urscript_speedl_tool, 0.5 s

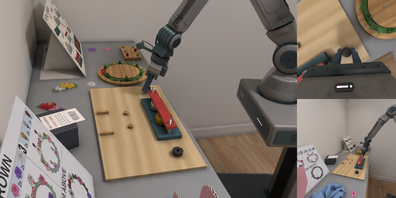R 29 545 1037, -31 95 7, 21 0 98, 31. Camera 586, 3 50 86, 100 -7 0

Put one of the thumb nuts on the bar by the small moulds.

speedl(in_tool([-0.007, -0.056, -0.121, 0.06, 0.00, -0.19]), a=5)
rq_move(201)
